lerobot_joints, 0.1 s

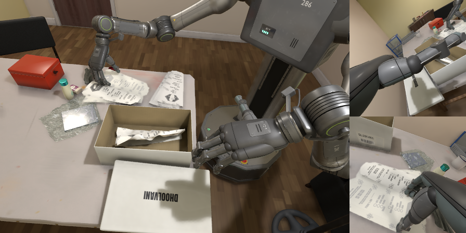R joints 37 39 69 56 -88 -19, 715 -456 748, -23 10 -97, 90 40 -17, 76, tips 12 -9 147, 25 84 149, 5 85 149, -15 82 144, -33 82 131. L joints 44 27 104 49 -96 -6, 714 224 934, 14 -11 -98, -78 60 -18, 83, tips 146 -24 50, 25 -124 148, 5 -125 149, -15 -125 145, -32 -83 130. Torso joints 609. Camera 997 336 1367, -46 -49 -74, -78 62 7
{"right_j1.pos": 37.4, "right_j2.pos": 39.3, "right_j3.pos": 68.6, "right_j4.pos": 56.2, "right_j5.pos": -87.7, "right_j6.pos": -19.5, "right_grip.pos": 67, "right_thumb_x.pos": 11.8, "right_thumb_y.pos": -9.3, "right_thumb_z.pos": 147.2, "right_index_x.pos": 25.3, "right_index_y.pos": 84.1, "right_index_z.pos": 149.2, "right_middle_x.pos": 4.7, "right_middle_y.pos": 85.1, "right_middle_z.pos": 148.8, "right_ring_x.pos": -14.9, "right_ring_y.pos": 81.8, "right_ring_z.pos": 144.5, "right_little_x.pos": -33.0, "right_little_y.pos": 81.7, "right_little_z.pos": 130.5, "left_j1.pos": 43.8, "left_j2.pos": 26.7, "left_j3.pos": 104.1, "left_j4.pos": 48.9, "left_j5.pos": -95.7, "left_j6.pos": -5.7, "left_grip.pos": 72, "left_thumb_x.pos": 146.2, "left_thumb_y.pos": -24.1, "left_thumb_z.pos": 50.4, "left_index_x.pos": 25.0, "left_index_y.pos": -124.4, "left_index_z.pos": 148.3, "left_middle_x.pos": 4.8, "left_middle_y.pos": -124.8, "left_middle_z.pos": 149.1, "left_ring_x.pos": -14.8, "left_ring_y.pos": -125.5, "left_ring_z.pos": 144.6, "left_little_x.pos": -31.7, "left_little_y.pos": -83.1, "left_little_z.pos": 130.0, "t1.pos": 609.4}

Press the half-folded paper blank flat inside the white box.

{"right_j1.pos": 37.8, "right_j2.pos": 40.5, "right_j3.pos": 70.3, "right_j4.pos": 55.1, "right_j5.pos": -88.5, "right_j6.pos": -19.8, "right_grip.pos": 66, "right_thumb_x.pos": 12.3, "right_thumb_y.pos": -8.8, "right_thumb_z.pos": 147.3, "right_index_x.pos": 25.3, "right_index_y.pos": 84.2, "right_index_z.pos": 149.2, "right_middle_x.pos": 4.7, "right_middle_y.pos": 85.4, "right_middle_z.pos": 148.9, "right_ring_x.pos": -14.7, "right_ring_y.pos": 82.2, "right_ring_z.pos": 144.5, "right_little_x.pos": -32.9, "right_little_y.pos": 81.6, "right_little_z.pos": 130.5, "left_j1.pos": 43.8, "left_j2.pos": 26.7, "left_j3.pos": 104.1, "left_j4.pos": 48.9, "left_j5.pos": -95.7, "left_j6.pos": -5.7, "left_grip.pos": 72, "left_thumb_x.pos": 146.2, "left_thumb_y.pos": -24.1, "left_thumb_z.pos": 50.4, "left_index_x.pos": 25.1, "left_index_y.pos": -124.1, "left_index_z.pos": 148.4, "left_middle_x.pos": 4.7, "left_middle_y.pos": -124.5, "left_middle_z.pos": 149.1, "left_ring_x.pos": -14.9, "left_ring_y.pos": -125.3, "left_ring_z.pos": 144.7, "left_little_x.pos": -29.6, "left_little_y.pos": -82.6, "left_little_z.pos": 129.0, "t1.pos": 609.4}
